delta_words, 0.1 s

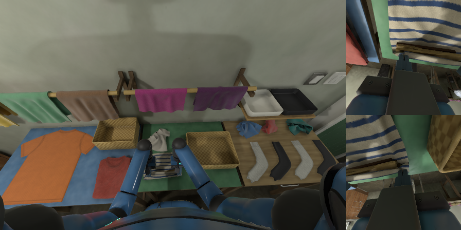R 37 847 228, 2 93 -36, 100 0 5, 2. L -143 847 219, 2 93 -37, 100 0 5, 2. Base. Head -3 52. Camera 1684, 0 78 62, 100 0 0

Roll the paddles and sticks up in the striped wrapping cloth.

R down 3 away 4 tipnear 1 tipright 1 open 1 L down 4 away 4 tipnear 1 close 2 B500500500
